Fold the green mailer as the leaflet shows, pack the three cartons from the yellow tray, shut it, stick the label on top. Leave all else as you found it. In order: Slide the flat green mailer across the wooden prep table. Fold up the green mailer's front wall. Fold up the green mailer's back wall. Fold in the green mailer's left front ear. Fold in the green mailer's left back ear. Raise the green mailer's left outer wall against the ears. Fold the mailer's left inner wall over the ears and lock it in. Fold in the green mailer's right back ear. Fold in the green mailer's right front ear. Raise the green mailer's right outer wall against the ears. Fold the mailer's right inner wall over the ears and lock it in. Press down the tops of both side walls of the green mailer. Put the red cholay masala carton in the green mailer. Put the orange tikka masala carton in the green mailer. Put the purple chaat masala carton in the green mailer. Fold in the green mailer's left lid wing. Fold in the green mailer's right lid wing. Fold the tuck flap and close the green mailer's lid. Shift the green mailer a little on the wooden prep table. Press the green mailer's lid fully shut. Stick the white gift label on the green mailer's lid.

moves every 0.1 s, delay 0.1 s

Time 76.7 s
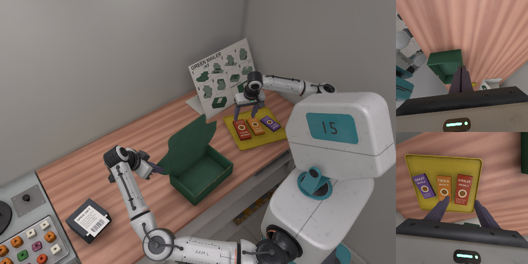C548 R554754507496598517403500476078e630701488 L460741421542582539430502571002e471710335

hold
hold
R500505500500500500497
R500511500
R500519500500501500500
R500526500
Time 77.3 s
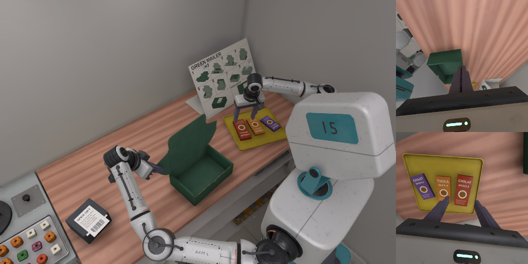C548 R554757507496598517403500476078e631702488 L460741421541582539430502571002e471710335

R500528500500500500497
R500527500500500500500
R500524500e502506500
R500520500
R500514500
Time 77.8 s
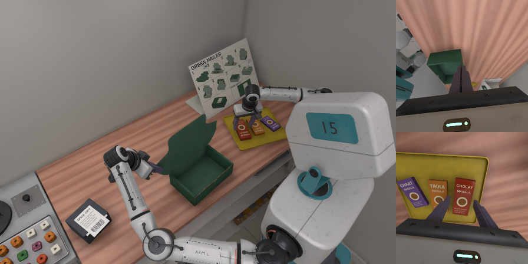C548 R554772507496598517403500477072e631707488 L460741421541582539430502571002e471710335

R500509500
R500504500500500500497
hold
hold
hold
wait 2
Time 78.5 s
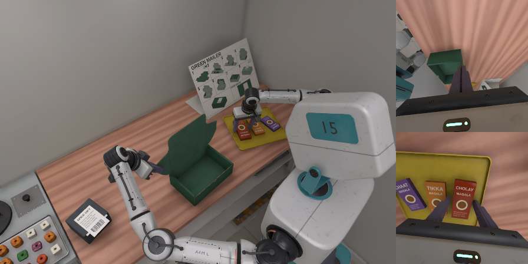C548 R554775507496598517403500477072e632708488 L460741421541582539430502571002e471710335

hold
R500500500500500500497
hold
R500500500500500500497
hold
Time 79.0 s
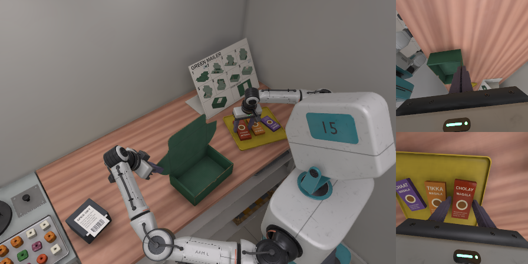C548 R554775507496598517403500477063e632708488 L460741421541582539430502571002e471710335

R500500500500500500497
hold
R500500500500500500497
hold
R500500500500500500497
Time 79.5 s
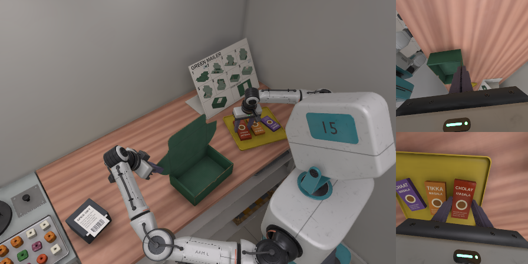C548 R554775507496598517403500477057e632708488 L460741421541582539430502571002e471710335

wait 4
R500496500
R500491500
R499483499
R498477496500499500500
R494475487500496500500
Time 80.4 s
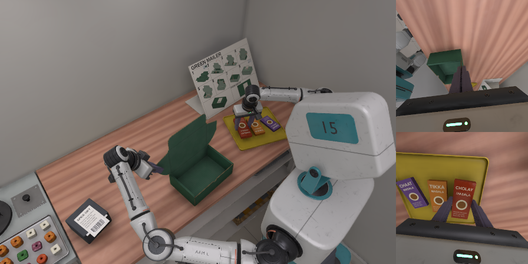C548 R554770507496598517403500477057e632707488 L460741421541582539430502571002e471710335

R489477476500492500500
R483479463500487500500e488488499
R481481453500485500500
R479481449500484500500
R478482449499483500500
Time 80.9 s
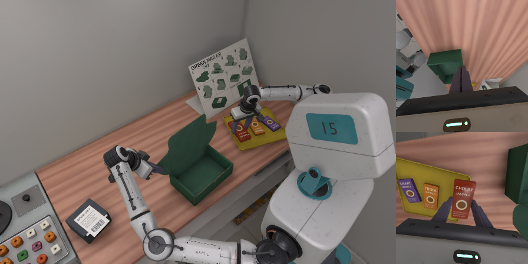C548 R546757488492598516410500457057e626702488 L460741421541582539430502571002e471710335

R477484451499484500500
R475486454500486500500
R471492458500490500500e464490491
R467497463499493500500
R464501467499496500500
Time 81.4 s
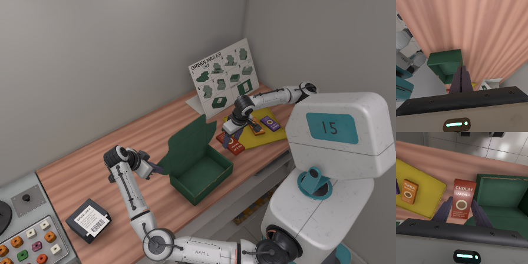C548 R532750462489598514424501435057e609697484 L460741421541582539430502571002e471710335

R462504468499497500500
R461504469
R462504469500498501500
R463503470500497501500e464496474
R465503472500497501500
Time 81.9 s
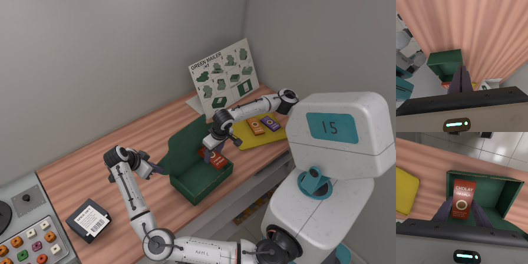C548 R511752444489599512427500431057e586696473 L460741421542582539430502571002e471710335

R473502479
R483502486500499501500
R492500494
hold
R500500500
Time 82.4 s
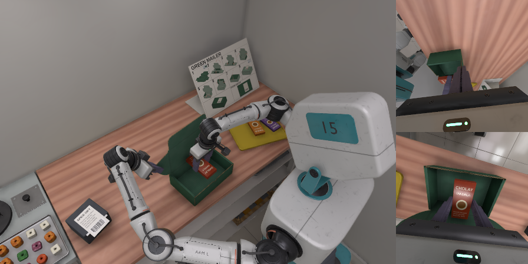C548 R501753435488599512429500430057e574696463 L460741421542582539430502571002e471710335

R500500500
R500501500
R500508500
R500517500
R500524500
R500529500
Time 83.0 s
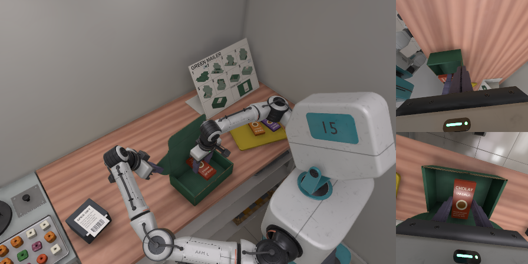C548 R501757435488599512429500430057e574698463 L460741421541582539430502571002e471710335

R500530500
R500527500
R500522500e499507500
R500515500
R500509500
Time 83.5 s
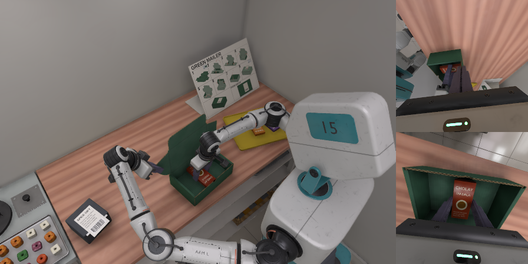C548 R501772435488599512429500430057e574705464 L460741421542582539430502571002e471710335

R500506500500500500515
hold
hold
hold
hold
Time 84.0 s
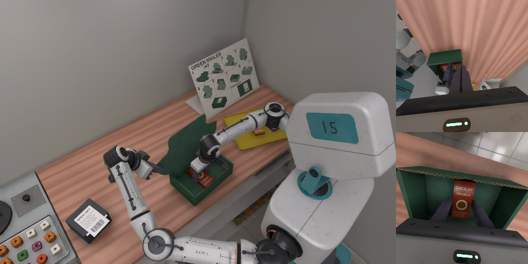C548 R501775435488599512429500430061e574707464 L460741421542582539430502571002e471710335

hold
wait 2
R500493500
R500484500
R500472500
R501462501500500500503
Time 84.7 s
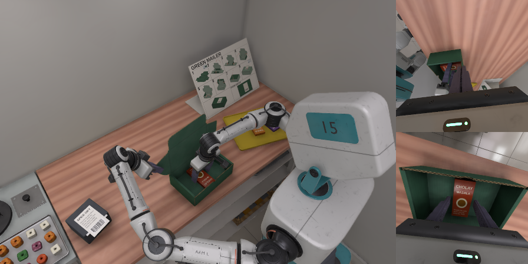C548 R501772435488598512429500429072e574705464 L460741421542582539430502571002e471710335

R504461504
R511465508
R524476518500502499500e522486517
R537487528e535492527
R545493535500502500500e543499531
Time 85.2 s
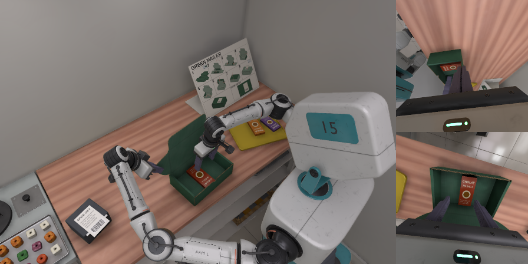C548 R506753440488598512428500430075e580696468 L460741421542582539430502571002e471710335

R547495537500503500500e549502530
R548497538500504499500e549503525
R547498540500505499500e552502521
R545500544500506499500
R543502547500509499500
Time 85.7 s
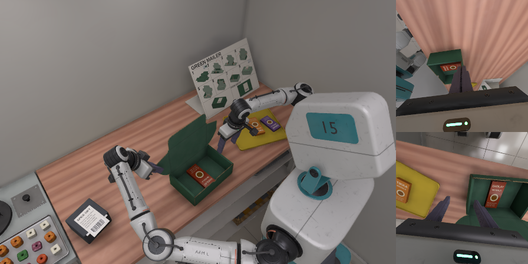C548 R532750461488598513424500435075e607696484 L460741421542582539430502571002e471710335

R542503550500511499500
R540504552500512499500
R539505552500512499500e543506501
R539505553500512499500e540502498
R539504552501512500500
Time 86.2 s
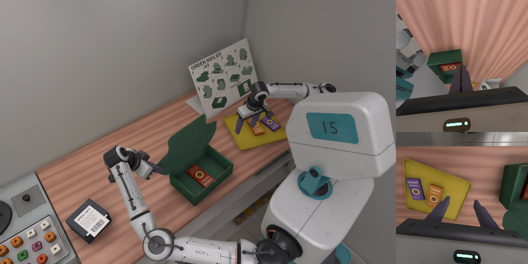C548 R555752489491599515412500452075e634700488 L460741421542582539430502571002e471710335

R537503549501511500500
R529503537500509499500
R519502524500506499500
R509501512
hold
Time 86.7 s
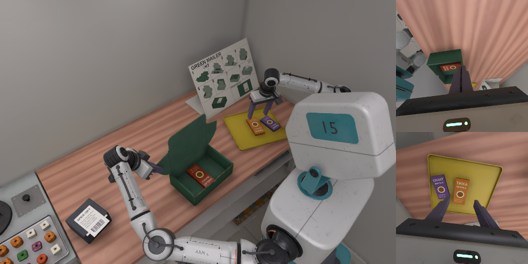C548 R572754512494599516405500468075e648703486 L460741421542582539430502571002e471710335

R499500500
hold
hold
hold
R500505500500500500497
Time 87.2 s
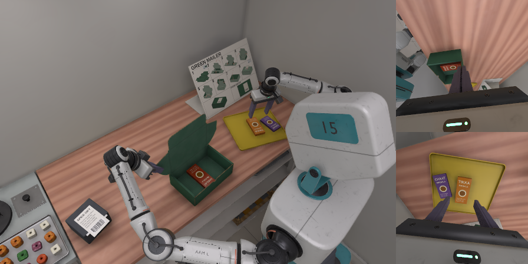C548 R573754513495599516405500469075e648703486 L460741421542582539430502571002e471710335

R500511500
R500519500500501500500
R500526501
R500528501500500500497
R500527500
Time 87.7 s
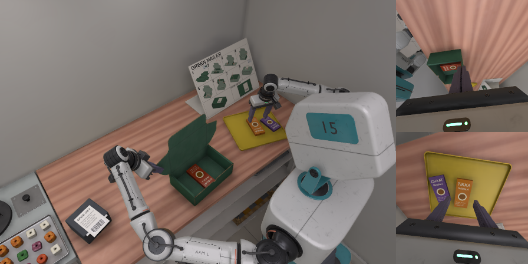C548 R572763513495599516405500469069e648705486 L460741421542582539430502571002e471710335

R500524500
R500520500
R500514500
R500509500e501499501
R500504500500501500497
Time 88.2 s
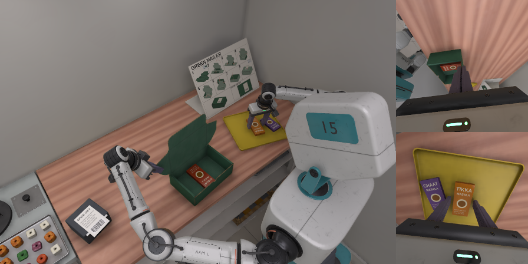C548 R572774513495599516405500469069e649709486 L460741421542582539430502571002e471710335

hold
hold
hold
R500500500500500500497
hold
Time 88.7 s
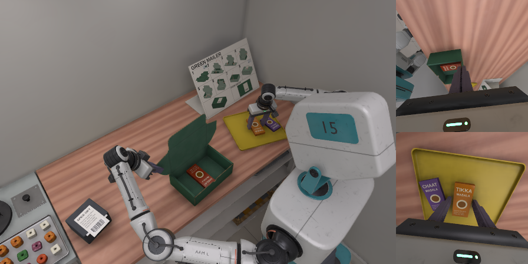C548 R572775513495599516405500470063e649709486 L460741421541582539430502571002e471710335

R500500500500500500497
hold
R500500500500500500497
hold
R500500500500500500497
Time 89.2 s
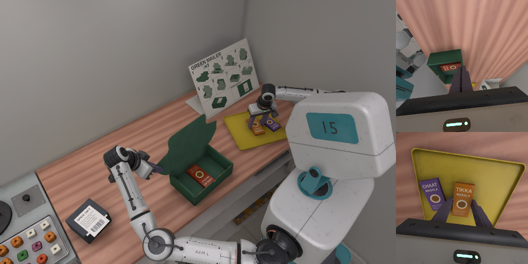C548 R572775513495599516405500470057e649709486 L460741421541582539430502571002e471710335

hold
R500500500500500500497
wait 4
R500496500
R500490500
R499482499
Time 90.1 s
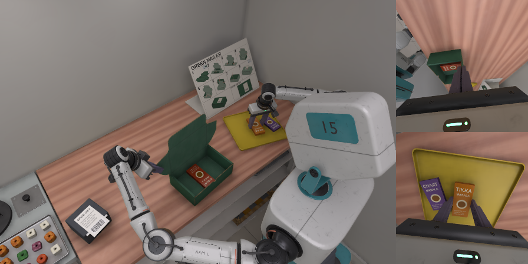C548 R572774513495599516405500470054e649708486 L460741421542582539430502571002e471710335

R497477497500499500500
R491477488500496500500
R483480477500494500500
R474483467500492500500
R468485459500490500500e475491504
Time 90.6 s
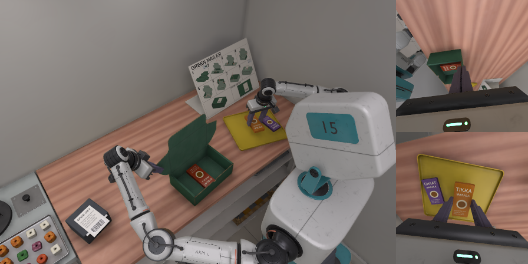C548 R567762506494599516407500464054e646706487 L460741421541582539430502571002e471710335

R466485455500489500500e470489503
R466485455500489500500
R466486455500489500500
R466486455500489500500
R466488456499489500500
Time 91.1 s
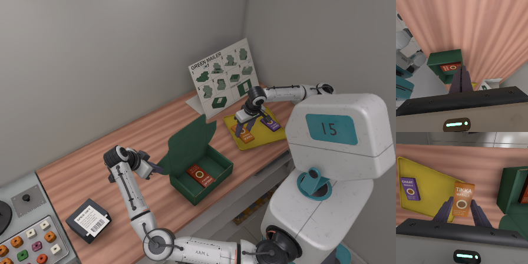C548 R548754481491598515417501445054e629701488 L460741421542582539430502571002e471710335

R465490458499490500500
R464494461499493500500e459490491
R463498464500495501500
R462501467500497501500
R461503469500498500500
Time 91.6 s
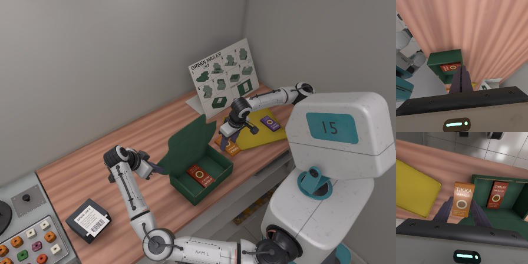C548 R528751458489599513425501433054e605696483 L460741421541582539430502571002e471710335

R461504469500498500500
R462504468500497501500
R463504470e465498475
R465503472500498501500e468498474
R473502478e476501479
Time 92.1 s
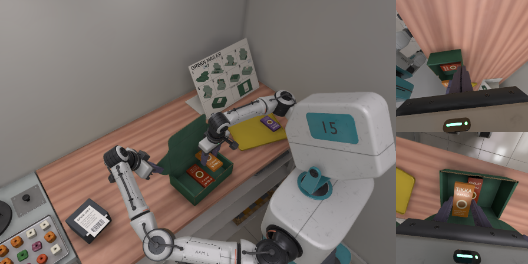C548 R507753441489599513428501431054e582696470 L460741421541582539430502571002e471710335

R482502486500499501500e486500486
R491501494
hold
hold
hold
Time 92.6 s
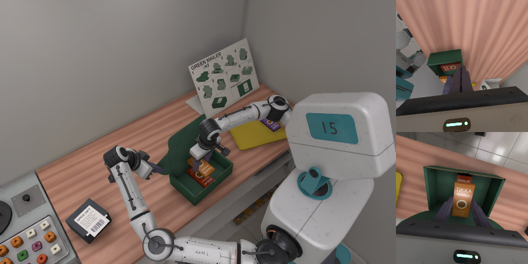C548 R501753435488598513429501430054e574695462 L460741421541582539430502571002e471710335

hold
R500509500
R500520500
R500528500
R500530500
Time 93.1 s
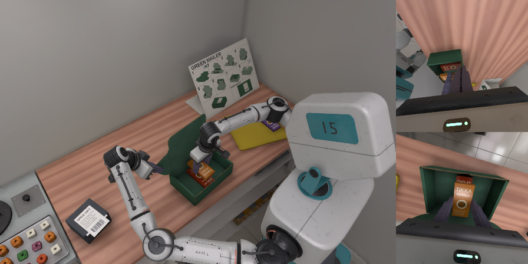C548 R501759435488598513429500430054e574698463 L460741421541582539430502571002e471710335

R501526499
R501519500
R500512500
R500507500500500500515
hold
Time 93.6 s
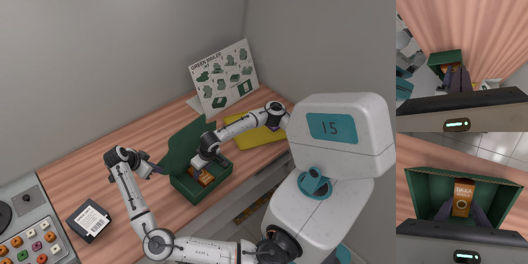C548 R501771435488598513429500430054e574705464 L460741421542582539430502571002e471710335

hold
hold
hold
hold
R500493500
R500484500
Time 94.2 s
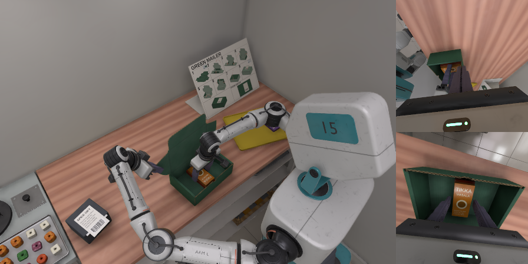C548 R501770435488598513429500430069e574705464 L460741421541582539430502571002e471710335

R500472500e501483499
R501465502500500500503e502479499
R510467508
R521474516
R533484526
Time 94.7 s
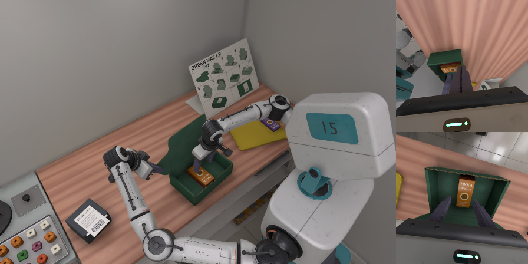C548 R503756437488598513429500430069e576697465 L460741421541582539430502571002e471710335

R542492533
R547496536499501499500e547500530
R547497537e549501526
R547497538500502499500e551502522
R548498539e554503518
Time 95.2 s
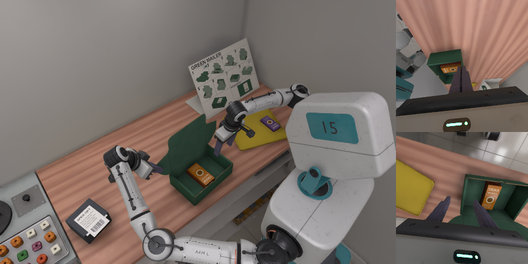C548 R528750457488598512428500430072e599696481 L460741421541582539430502571002e471710335

R547500541500502499500
R547501543500503499500
R547502543500503499500
R547503544500503499500
R546502544e550506496
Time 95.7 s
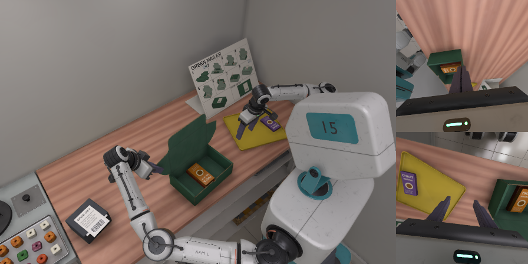C548 R554750481488599513425499434072e630700488 L460741421541582539430502571002e471710335

R546502544501503500500e548503492
R546502544501503500500
R547502544500503499500
R546502544500503499500
R543502541501503499500
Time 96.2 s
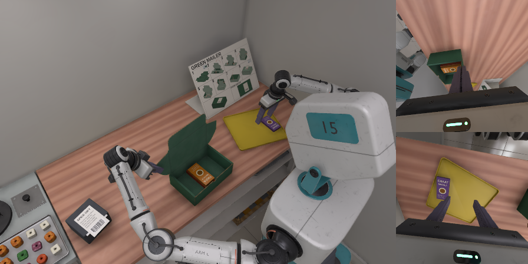C548 R580752506489599513422499438072e657703483 L460741421541582539430502571002e471710335

R533502531
R522501520500501500500
R510500510500501500500
hold
hold
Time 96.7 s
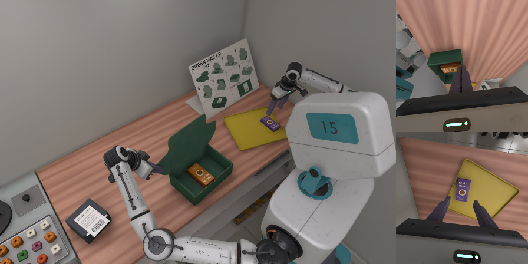C548 R593752518489599513420499440072e666705479 L460741421541582539430502571002e471710335

R500500500
R500501500501500500497
R500505500
R500510500
R500519500
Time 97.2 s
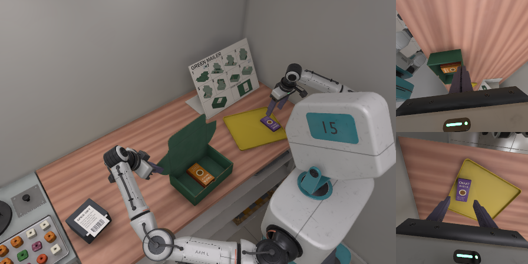C548 R593753518490598514420500440072e666706479 L460741421541582539430502571002e471710335

R500527499499501500497
R501528499
R501526500
R500524500
R499520500
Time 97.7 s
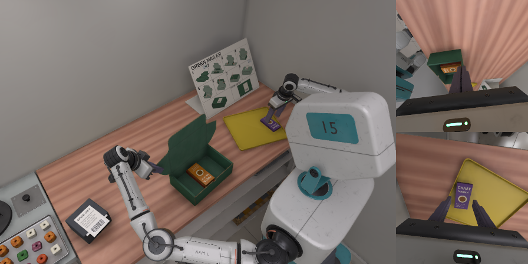C548 R593768518490599513420500441066e668708478 L460741421541582539430502571002e471710335

R500514500
R500508500501500500497
R500504500501500500497
R500501500500500500500
R500500500500500500497
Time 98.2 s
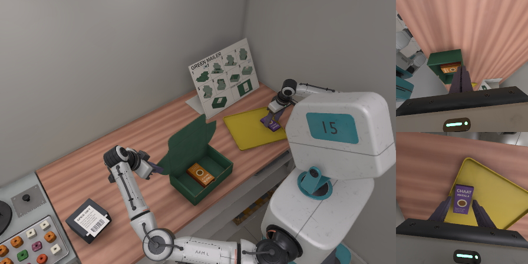C548 R593773518490598514420500441065e669709478 L460741421541582539430502571002e471710335

R500500500500500500497
R500500500
R500500500500500500497
hold
R500500500500500500497
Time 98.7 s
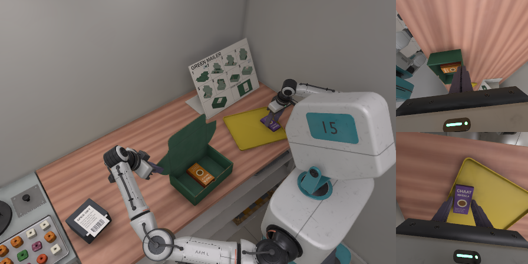C548 R593773518490598514420500440057e669709478 L460741421541582539430502571002e471710335

hold
R500500500500500500497
hold
R500500500500500500497
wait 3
R500495500
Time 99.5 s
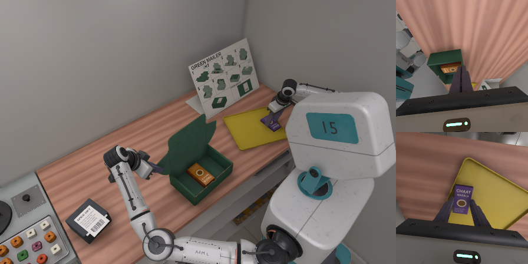C548 R593773518490598514420500440051e669709478 L460741421541582539430502571002e471710335

R500490500
R499483499
R496477496
R487478488500499500500e492493505 Le499500500
R477482479500498500500e486493507
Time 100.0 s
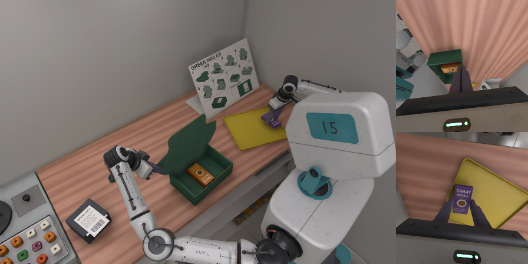C548 R592766517490598514420500441051e668708479 L460741421541582539430502571002e471710335

R467485470500498500500e477495511
R460489464499498500500e470495513
R457490461499497500500e466492513
R457490460500497500500
R457490460500497500500
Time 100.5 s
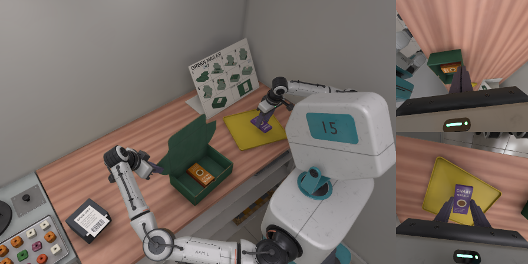C548 R574758500489598513422500437051e655704484 L460741421541582539430502571002e471710335

R457490461500497500500
R457490461499497500500
R456490460499497501500
R457490461e451489498
R458491462500498500500e450488494
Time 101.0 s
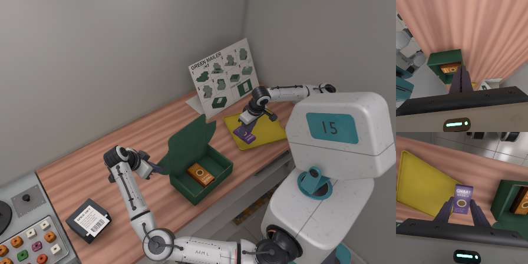C548 R552753480489599513425501433051e629701488 L460741421541582539430502571002e471710335

R458495463500498500500e450490490
R459499465500498501500
R460500467
R461501468
R461502468500499501500
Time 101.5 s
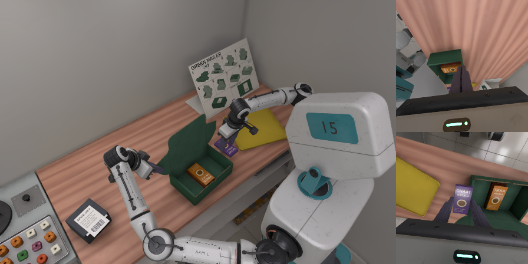C548 R527750457489599513428501431051e601696481 L460741421541582539430502571002e471710335

R461502468
R461502469499499500500e462496473
R463502471
R472502478500499501500
R482501485
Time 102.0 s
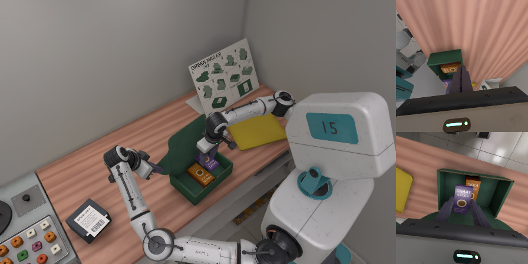C548 R506752439489599512429501430051e578695467 L460741421541582539430502571002e471710335

R491500493
hold
hold
hold
R500508501
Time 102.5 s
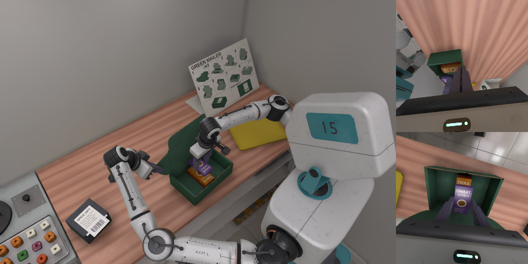C548 R501752435488599512429500429051e574695462 L460741421541582539430502571002e471710335

R500516500
R500522500
R500524500
R500521500
R500514500
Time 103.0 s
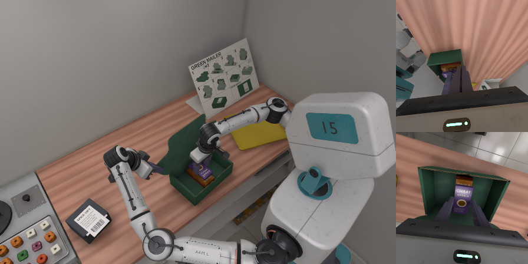C548 R501759435488599512429500429051e574700464 L460741421541582539430502571002e471710335

R500508500
R500505500500500500515
hold
hold
hold
